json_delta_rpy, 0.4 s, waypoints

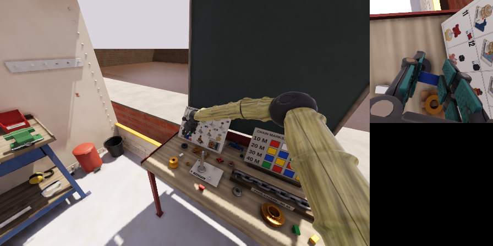R 908 207 968, 33 33 -89, 73 -68 1, 33. Base. Camera 137 22 1545, 83 21 -52, 25 -97 0

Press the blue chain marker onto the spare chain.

{"arm": {"position": {"x": -67.6, "y": -136.0, "z": -9.8}, "rotation": {"roll": 0.0, "pitch": 0.9, "yaw": 8.7}, "grip": 0.00}}
